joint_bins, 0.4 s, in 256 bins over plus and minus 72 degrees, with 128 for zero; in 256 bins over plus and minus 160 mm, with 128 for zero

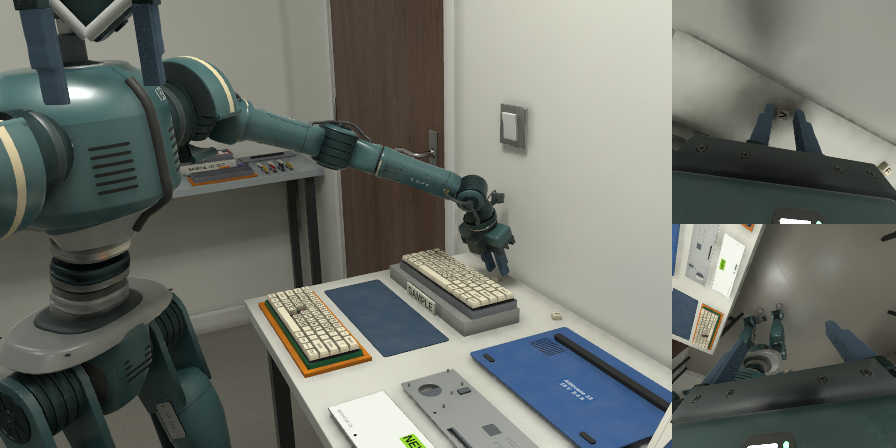R joints 161 49 -121 101 -43 108 -133, 330 -254 552, 0 0 -100, 0 -100 0, 110. L joints 51 55 -65 43 -119 53 -124, 510 638 32, 20 35 -91, 87 -49 0, 28. Torso joints 474. Base. Camera 751 -693 599, -41 86 -32, 91 41 -6

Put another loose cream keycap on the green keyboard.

128 128 128 128 128 128 128 255 128 127 128 127 128 128 128 65 128 128 128 128
